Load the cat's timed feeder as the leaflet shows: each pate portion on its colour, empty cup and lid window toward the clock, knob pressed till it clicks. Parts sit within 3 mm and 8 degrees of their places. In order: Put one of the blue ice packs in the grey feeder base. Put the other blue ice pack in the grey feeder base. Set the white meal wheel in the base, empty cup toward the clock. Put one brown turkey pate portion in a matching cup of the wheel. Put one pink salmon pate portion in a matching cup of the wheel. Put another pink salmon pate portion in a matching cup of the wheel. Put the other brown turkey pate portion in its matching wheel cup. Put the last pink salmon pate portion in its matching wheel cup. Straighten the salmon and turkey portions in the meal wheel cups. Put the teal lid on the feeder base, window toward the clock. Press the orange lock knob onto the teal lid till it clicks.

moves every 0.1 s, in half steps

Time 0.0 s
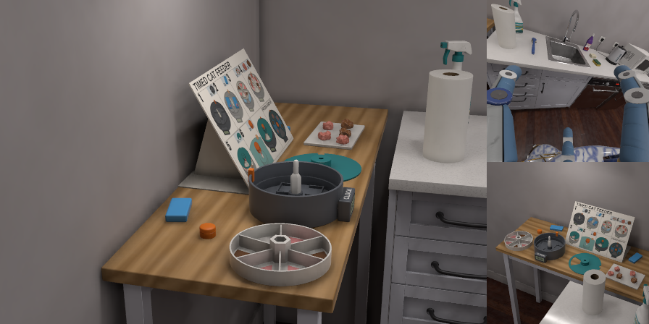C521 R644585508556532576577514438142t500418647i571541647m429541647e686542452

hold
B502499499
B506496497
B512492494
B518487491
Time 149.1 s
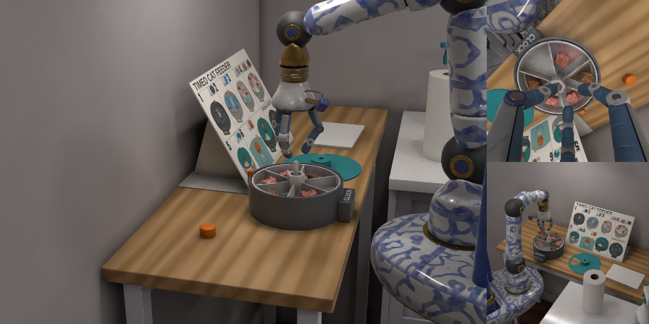C521 R523620586500600499400500494037t500473646i523513647m477513646e599537572

R511506484500538500500i501501500
R512506483500536500500
R513506485500536500500
R513506485499538498500
R512506486499538498500
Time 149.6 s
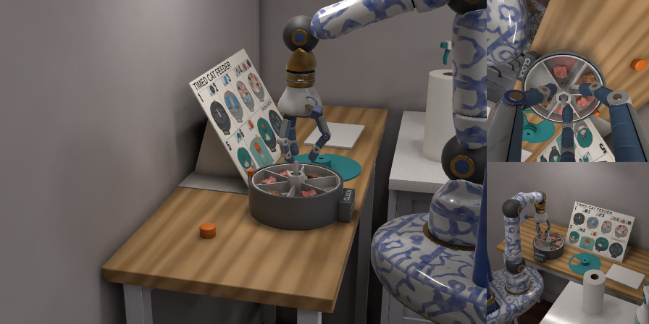C521 R526622582501600499404501528038t500473646i524514646m476513646e602537570

R511506484500536500500
R512510483500536500500
R513520485500536500500
R510540490500528500500
R505558494500518500500
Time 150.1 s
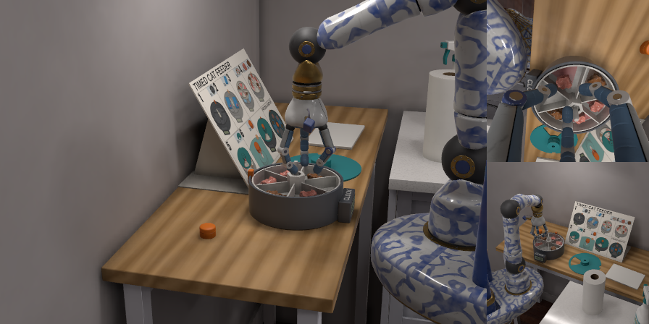C521 R529629578500600499416501554038t500473646i524514646m476513646e604536569

R502556496500510500500
R502542499
R502522499
hold
hold
hold
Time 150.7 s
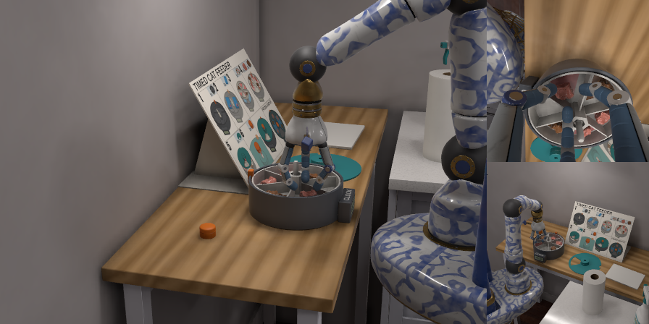C521 R529636578500600500418500557038t500473646i524514646m476513646e601537570

R504502505500490500500t500505500i495497500m504498500
R508506507500480500500t500510500i491495500m509496500
R510510510500476500500t500502499i497498499m503499499
R510512510502476499500t500501500i499499500m500500501
R506514508t500503500i497498500m503498500
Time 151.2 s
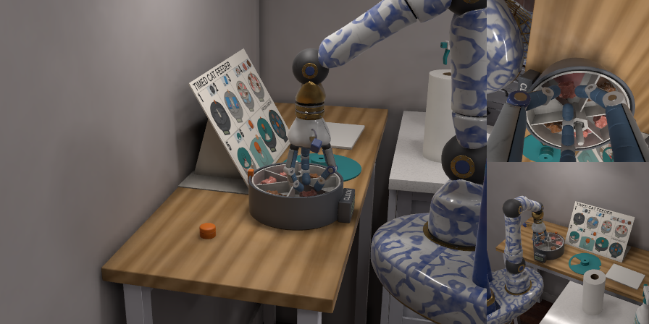C521 R531638579501600500410501543028t500478646i518511646m481511646e601537570

R502514503500494500500t500502500i497498500m502499500
Rt500501500i499499500m501499500
Rt500501500i499499500m501499500
Rt500502499i498499499m502499499
Rt500504500i496498500m504498500
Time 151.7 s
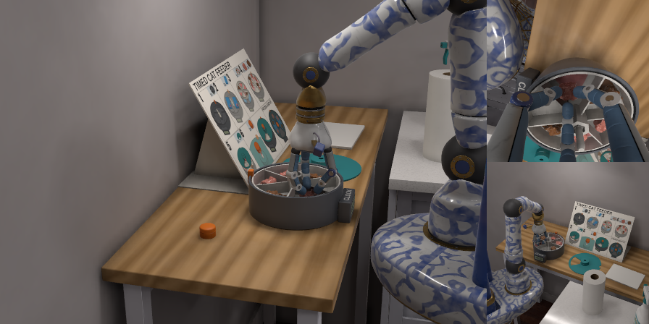C521 R531640580501600500409501541020t500482646i515508646m484509646e600537571

R500500500
Rt500503501m503498501
Rt500501500i498499499m501499499
Rt500502499i497498499m503498499
Rt500501500i499499500m502499500
Rt500502500i498499500m502499500
hold
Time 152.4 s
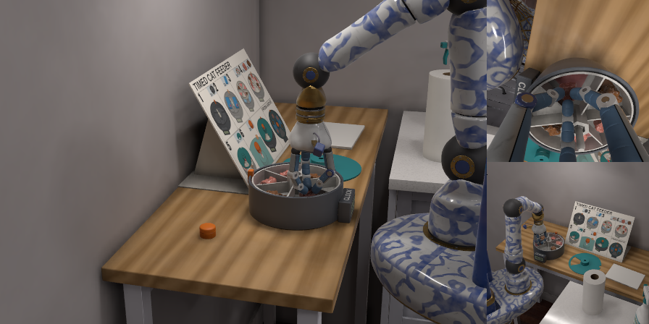C521 R531640580501600500409501541010t500486646i511506646m489506646e600537571

Rt500501500i499500500
Ri501501501m499500501
hold
R500500497t500499500
R498502494501500502500
R496502491
R496502491m501501500
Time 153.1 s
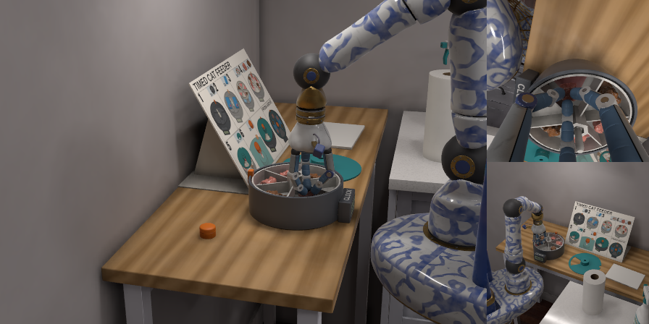C521 R531640579500600500409500541011t500486646i511506647m488506647e600537571

R496502491
R496500491i501500500
R497500492t500495501i506503500m496503500
Rm495503499
R499498498t500497500i503502500
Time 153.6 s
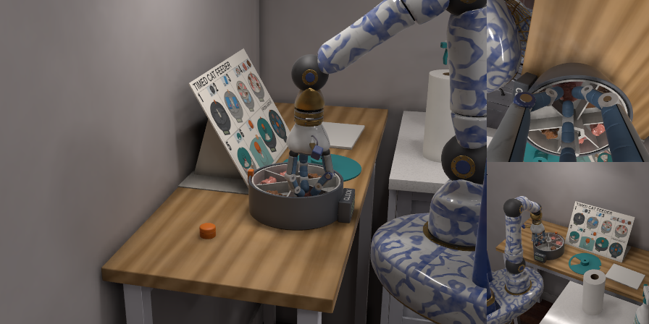C521 R530640577500600501409500541018t500482647i515508647m486508647e600537571

R500498500m498501500
Rm500500501
R500498500
R500494500t500498500i502501500m499500500
R500490500
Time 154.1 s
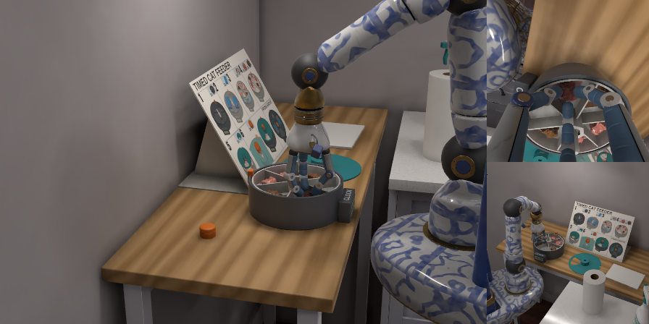C521 R530639577500600500409500541022t500481646i516509647m484509647e600537571

R501486502t500495500i505503500m496502500
R500486503t500492500i507504500m493504500
R498488504
R496492505
R496496505t500499500
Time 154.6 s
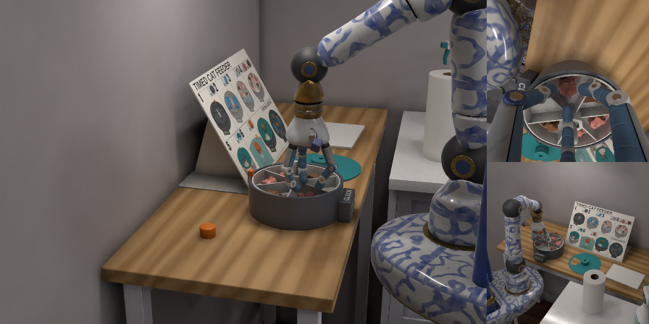C521 R529636578500600500409500541038t500473647i523513647m477513647e601537570

R500498503
hold
hold
hold
R498484501500504500500
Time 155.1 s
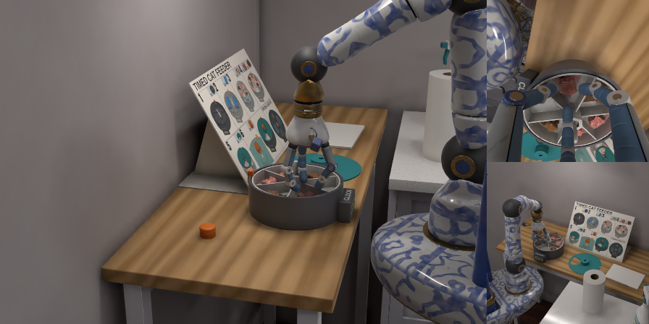C521 R529636578500600500409500541038t500473647i524514647m477513647e601537570

R497468502500508500500
R494462502500518500500
R487468503500526500500
R484476505500534500500
R484484505500536500500
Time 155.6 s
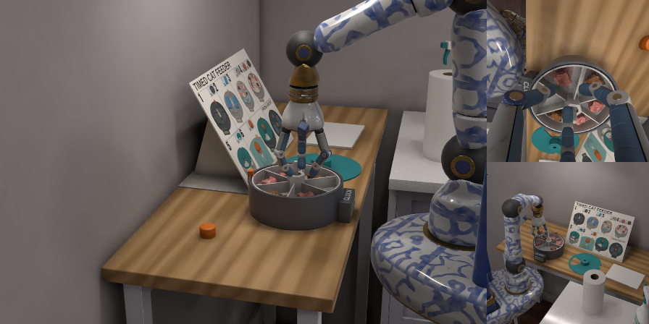C521 R526628579500600501420500560038t500473647i524514647m477513647e602537570

R484488505500538500500
R485492504500538500500
R484496505500538500500
R484500505500536500500
R484500505500536500500
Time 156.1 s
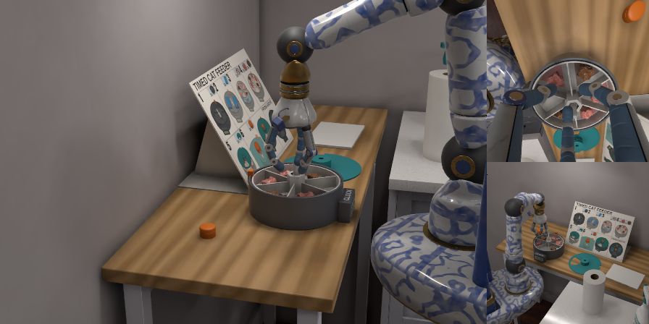C521 R522627580500600501444500583038t500473647i524514647m477513647e598537572

R485500504498536501500
R484500505498538501500
R484502505500538500500
R484504505500538500500
R484504505500536500500
